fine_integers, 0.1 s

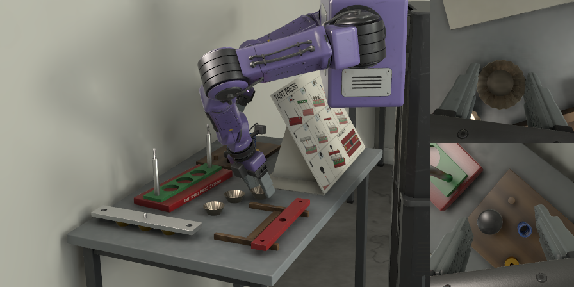R 396 -326 133, 38 19 -90, 43 -90 0, 74. L 288 -32 31, -32 -32 -89, -70 71 0, 53. Base. Camera 234 1738 723, 9 -95 -30, -100 -8 -4
39570,-32621,13288,-28977,-6597,-6485,7423,28808,-3201,3060,10274,-24901,2445,5311,0,0,0

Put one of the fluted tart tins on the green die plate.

39556,-32618,13298,-28978,-6598,-6488,7423,29699,-3838,5782,11445,-24453,2721,4920,-5,0,-1
